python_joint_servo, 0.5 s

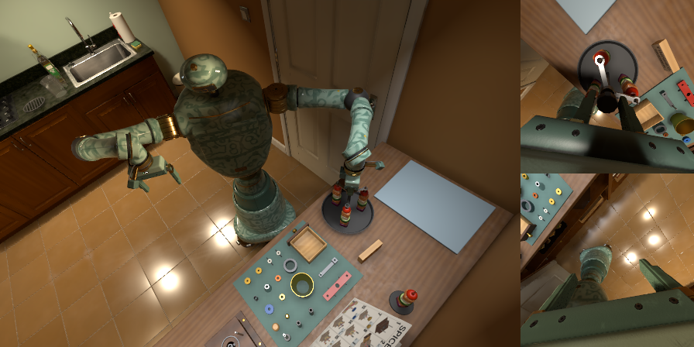R joints 135 53 -96 112 -106 133 -166, 365 -240 1280, 0 0 -100, 0 -100 0, 110. L joints 87 73 -78 101 128 -117 131, 437 427 1070, -1 1 -100, 90 -43 -1, 40. Torso joints 385. Base. Camera 948 151 1980, -60 -5 -80, 16 97 -19
right.servo_j([2.354, 0.918, -1.671, 1.949, -1.847, 2.314, -2.904])
right.gripper.move(0.110)
left.servo_j([1.526, 1.271, -1.369, 1.756, 2.228, -2.046, 2.293])
left.gripper.move(0.040)
torso.move(0.385)
base.move(0.000, 0.000, 0.000)

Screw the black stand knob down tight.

right.servo_j([2.354, 0.919, -1.671, 1.950, -1.847, 2.315, -2.905])
left.servo_j([1.525, 1.271, -1.366, 1.760, 2.229, -2.049, 2.282])
left.gripper.move(0.026)
